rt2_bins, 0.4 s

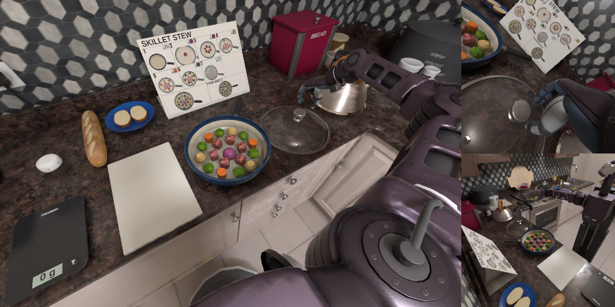R 461 -555 124, 0 0 -100, 99 17 0, 36, tips 13 15 104, 20 64 105, 5 64 105, -8 34 55, -18 33 50. Base. Camera 116 -41 535, 54 -30 -79, -50 -87 0

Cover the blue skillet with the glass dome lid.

0 132 136 122 128 128 128 83 128 121 128 128 135 128 128 135 128 128 128 128 128 128 128 128 128 128
